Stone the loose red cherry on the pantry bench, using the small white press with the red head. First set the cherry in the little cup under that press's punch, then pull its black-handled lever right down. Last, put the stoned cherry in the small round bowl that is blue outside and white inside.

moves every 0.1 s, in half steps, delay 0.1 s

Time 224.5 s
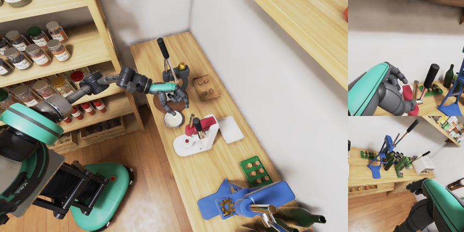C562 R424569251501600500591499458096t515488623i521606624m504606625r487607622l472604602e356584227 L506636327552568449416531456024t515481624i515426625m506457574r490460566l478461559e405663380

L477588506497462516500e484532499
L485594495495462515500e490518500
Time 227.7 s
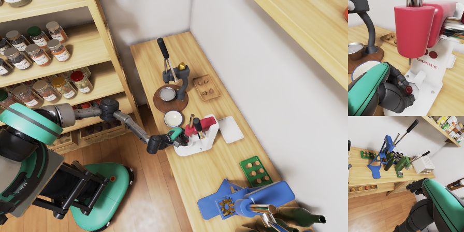C562 R423569251501600500591499458096t515488623i521606624m504606625r487607622l472604602e356584227 L517707320557581486474502403013t517472624i515433625m506456574r490460566l479461559e417686355

L500502498t498497500i500504500
L500500498
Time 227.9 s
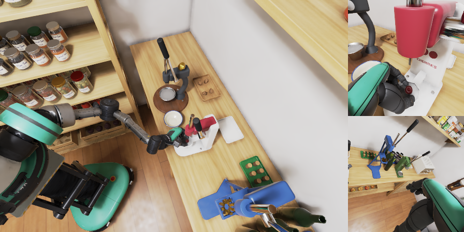C562 R424569251501600500591499458096t515488623i521606624m504606625r487607622l472604602e356584227 L517707320557581486474502403013t516472624i515433625m506456574r490460566l479461559e417686355

L500500498t499496500i500504500
Lt499496500i500504500
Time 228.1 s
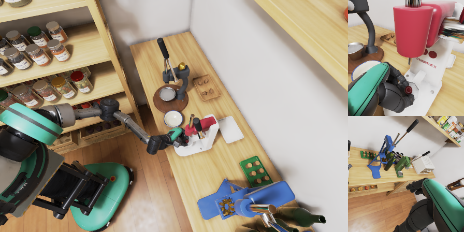C562 R424569251501600500591499458096t515488623i521606624m504606625r487607622l472604602e356584227 L517707320557581486474501403009t516470624i515436625m506456574r490460566l479461559e417686355

Li500504500
Lt499501500i500501500
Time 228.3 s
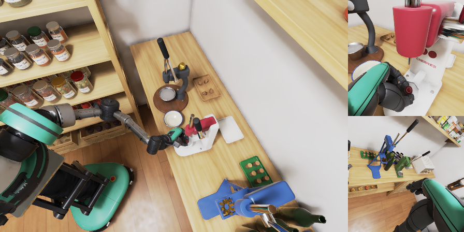C562 R424569251501600500591499458096t515488623i521606624m504606625r487607622l472604602e356584227 L517707320557581486474501403007t516469625i515437626m506456574r490460566l479461559e417686355

Lt499496499i501505499m500500499
L500500500t499492497i501509497m500500497r500500497l500500498
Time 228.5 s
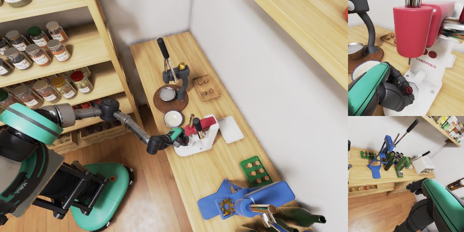C562 R424569251501600500591499458096t515488623i521606624m504606625r487607622l472604602e356584227 L517707320557581486474502403008t516469624i515437626m506456574r490460566l479461559e417686355

L500494500t500489496i502511496l501500497
L498484502502500502500t500491497i501509497m500500497r500500497
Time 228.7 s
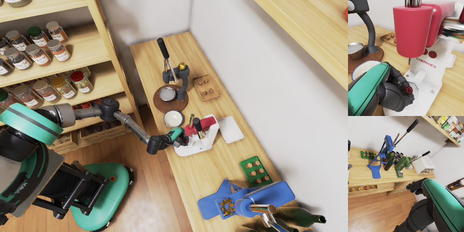C562 R424569251501600500591499458096t515488623i521606624m504606625r487607622l472604602e356584227 L517707320557581486474502403006t516468624i516438625m506456572r490460564l479461558e417686355

L493474507504502503500t500495499i500504499m500500497r500500497l501499497
L485470513505506507500t500496499i500503499m500500497r500500497
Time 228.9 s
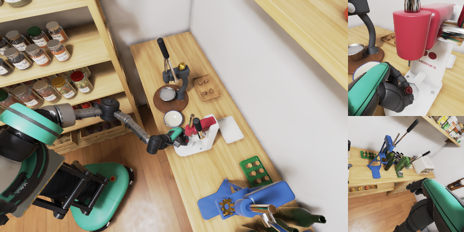C562 R424569251501600500591499458096t515488623i521606624m504606625r487607622l472604602e356584227 L516704321556582487474502404006t516469624i515438625m506456570r490460562l479461556e418685355

L475470524510512514500m500500497l500500498
L468470530514516521500m500500497r500499498l500499499
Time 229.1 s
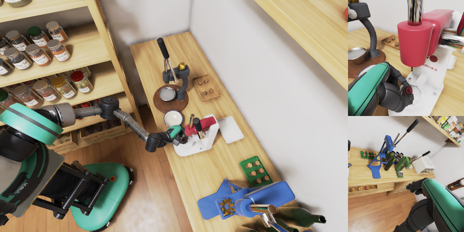C562 R424569251501600500591499458096t515488623i521606624m504606625r487607622l472604602e356584227 L515702322554583487471503404007t515469624i515438625m506456569r490460561l479460555e418684356

L467476536514518525500
L468486539513518527500t501495499i501505499
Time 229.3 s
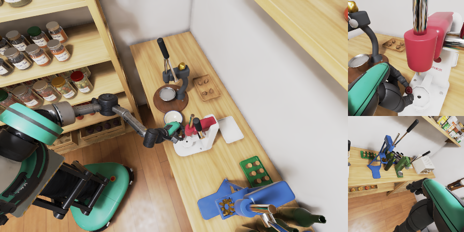C562 R424569251501600500591499458096t515488623i521606624m504606625r487607622l472604602e356584227 L510699326544589488464506407007t515469624i515438625m506456567r490459560l479459554e416680362

L471496543513516527500t501494499i501506499r500499499l500500499
L473502548515516527500t501496499i501504499
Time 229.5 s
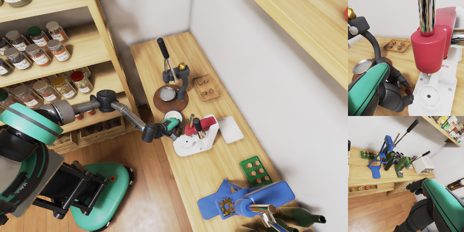C562 R424569251501600500591499458096t515488623i521606624m504606625r487607622l472604602e356584227 L507699330537592490459506409007t516469624i516438625m506456567r490459560l479459554e416678364

L468512561517516526500i500504499e477460546
L464520571517516526500e469452553
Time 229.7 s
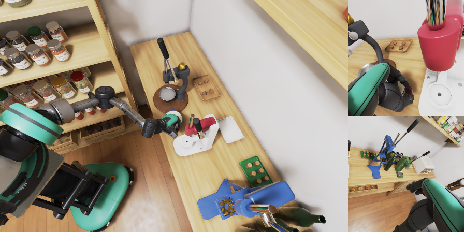C562 R424569251501600500591499458096t515488623i521606624m504606625r487607622l472604602e356584227 L503700337525597494452508413007t516469624i516438625m506456566r490458559l478459553e413673370

L469522567514512521500l500500501e469456547
L477518555511510518500t501495499i501505499e477460534
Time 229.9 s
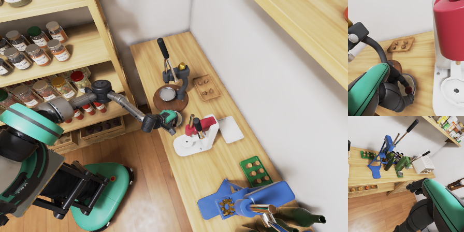C562 R424569251501600500591499458096t515488623i521606624m504606625r487607622l472604602e356584227 L499702345517598499447508416007t516469624i515438625m506456566r490458559l478459553e409669375

L484514540508508514500t501494498i501506498m500500499l501500500e483468523
L491510527504506511500t501495499i501505499
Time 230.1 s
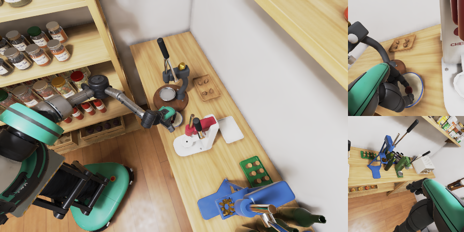C562 R424569251501600500591499458096t515488623i521606624m504606625r487607622l472604602e356584227 L497704349512599501444508418007t516468624i516438625m506456566r490458559l478459554e408665378

L495504513t500496499i500504499
Lm500500501
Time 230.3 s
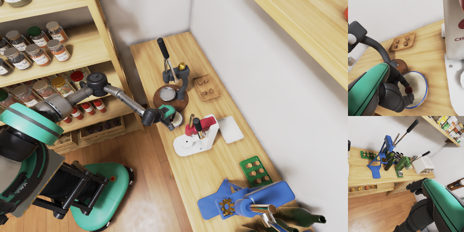C562 R424569251501600500591499458096t515488623i521606624m504606625r487607622l472604602e356584227 L497705351510600501443507418007t516469624i516438625m506456566r490458559l479459553e407664378

hold
hold
L504516511
